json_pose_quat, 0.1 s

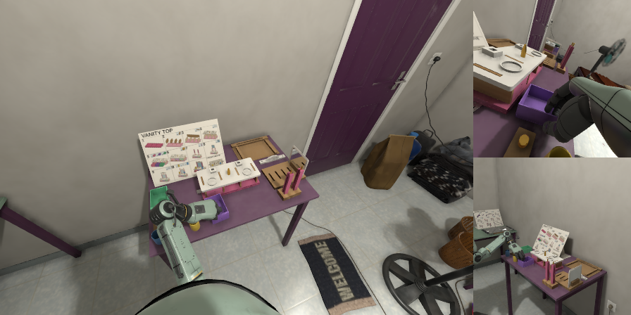R 547 -88 42, 21 -17 -96, -14 -98 14, 18, tips 19 37 148, 33 73 149, 9 74 150, -14 49 74. Base. Head -23 43. Camera 106 -33 805, 67 -29 -69, -40 -92 0
{"arm": {"position": [0.547, -0.088, 0.042], "rotation": [0.080, 0.989, -0.064, 0.110], "gripper": 0.018, "thumb": [0.019, 0.037, 0.148], "index": [0.033, 0.073, 0.149], "middle": [0.009, 0.074, 0.150], "ring": [-0.014, 0.049, 0.074]}, "base": [0.000, 0.000, 0.000], "head": [-0.409, 0.759]}

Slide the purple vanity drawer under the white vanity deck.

{"arm": {"gripper": 0.017, "thumb": [0.019, 0.038, 0.148], "index": [0.031, 0.074, 0.150], "ring": [-0.014, 0.048, 0.078]}, "head": [-0.409, 0.761]}
